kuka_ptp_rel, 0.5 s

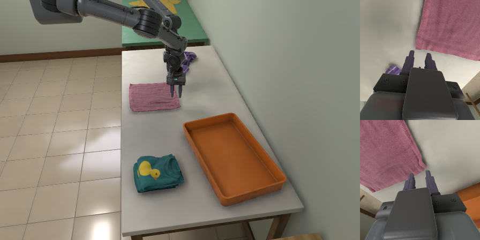R joints 76 17 -120 73 -54 -4 74, 491 -137 81, 0 0 -100, 96 -27 0, 30. L joints 69 17 -106 68 -59 -8 51, 500 101 82, 0 -6 -100, -100 0 0, 31. Torso joints 568. Base. Camera 311 -1389 933, 12 77 -63, 99 -16 0

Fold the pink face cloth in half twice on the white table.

R: PTP_REL {A1 -3.53, A2 -3.67, A3 -3.72, A4 -6.81, A5 4.65, A6 1.85, A7 -14.52}
R: GRIP(31.4)
L: PTP_REL {A1 -3.88, A2 -5.29, A3 -2.12, A4 -7.85, A5 1.93, A6 -1.55, A7 -1.36}
